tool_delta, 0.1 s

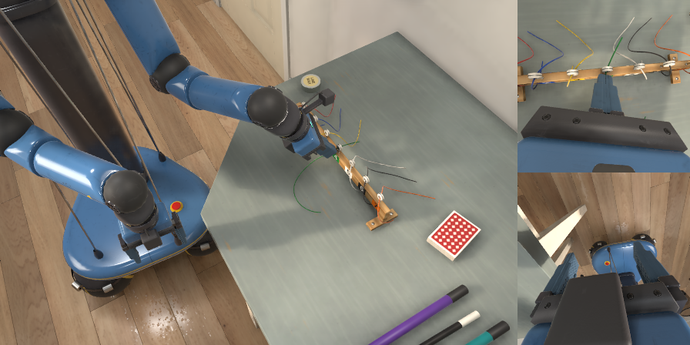R -286 870 419, 0 100 0, -92 0 -40, 94. L 90 809 609, 56 82 13, 22 0 -97, 0. Camera 1676, -7 82 57, 100 8 0

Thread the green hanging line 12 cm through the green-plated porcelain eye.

R500500500 L500500500500500500540
